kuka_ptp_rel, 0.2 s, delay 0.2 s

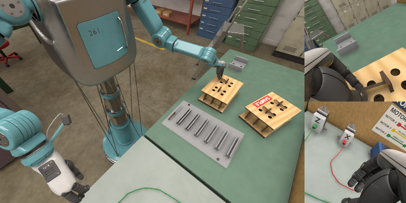R joints 15 68 -27 108 43 -55 53, 450 -396 1117, 3 14 -99, 97 -26 0, 23, tips 15 28 124, 21 65 126, 4 66 125. L joints 24 16 1 64 -26 -71 97, 511 485 989, 30 6 -95, 2 -100 -6, 0, tips 16 -38 125, 17 -55 126, 6 -44 67. Torso joints 552. Base. Camera 686 -340 1587, -45 49 -74, 75 66 -2

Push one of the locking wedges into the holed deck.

R: GRIP(22.8)
L: PTP_REL {A1 1.09, A2 -0.21, A3 -0.24, A4 -1.53, A5 -0.32, A6 0.41, A7 0.29}
L: GRIP(0.5)
